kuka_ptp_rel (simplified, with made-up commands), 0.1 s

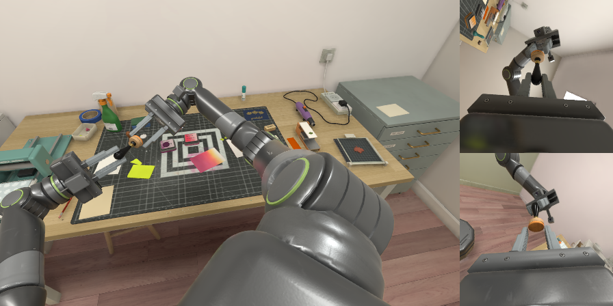R joints 32 46 71 117 -96 -114, 565 -318 369, 8 96 -27, 78 11 61, 34. L joints 56 -18 36 95 -83 23, 549 -239 377, -32 -93 16, 44 1 90, 21. Torso joints 809. Camera 104 -72 764, 40 -59 -70, -83 -57 0

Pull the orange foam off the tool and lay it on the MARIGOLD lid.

R: GRIP(28.2)
L: GRIP(0.2)
